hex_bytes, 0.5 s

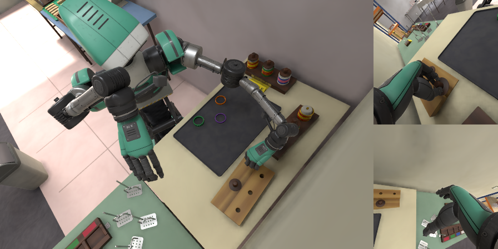R -191 515 220, 0 100 0, 25 0 -97, 96, tips 15 -12 123, 21 106 124, 4 106 125, -13 107 122, -28 104 102. L 110 909 332, -3 100 0, 92 3 40, 14, tips 15 -30 125, 21 -60 126, 3 -58 125, -12 -52 121, -28 -54 109. Base. Camera 985, -17 85 50, 98 20 0

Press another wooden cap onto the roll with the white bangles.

8008008008008008000008008008008008008008008008008008008008008008008C8C424FB7FA7E0474FEC8097E87F4800800800800800800800800800800800800800800800
